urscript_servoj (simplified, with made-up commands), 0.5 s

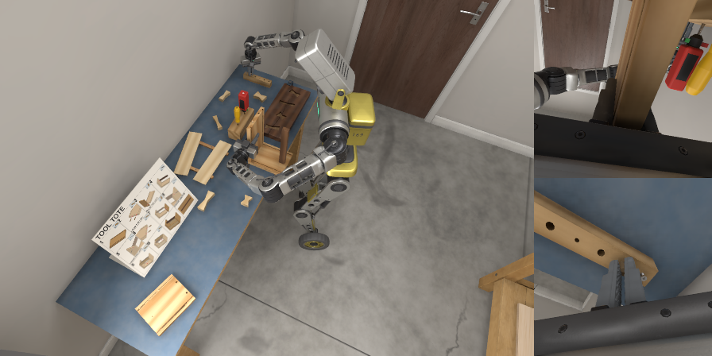R joints 88 62 -117 50 -71 67 -128, 457 -570 53, 0 0 -100, 93 37 0, 6. L joints 75 35 -108 82 5 64 59, 390 -3 170, -37 -93 0, 93 -37 -1, 18. Torso joints 445. Base. Camera 306 1043 1473, 1 -52 -85, -100 -6 3
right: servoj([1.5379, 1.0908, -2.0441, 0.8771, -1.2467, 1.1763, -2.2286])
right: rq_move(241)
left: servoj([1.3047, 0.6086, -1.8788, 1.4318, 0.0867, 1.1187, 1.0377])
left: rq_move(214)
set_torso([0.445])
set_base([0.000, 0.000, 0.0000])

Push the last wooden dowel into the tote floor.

right: servoj([1.7378, 1.1633, -2.1110, 1.0515, -1.3153, 1.2679, -2.1224])
right: rq_move(254)
left: servoj([1.3061, 0.6069, -1.8823, 1.4304, 0.0892, 1.1196, 1.0494])
left: rq_move(255)
set_base([0.000, 0.000, -0.0001])
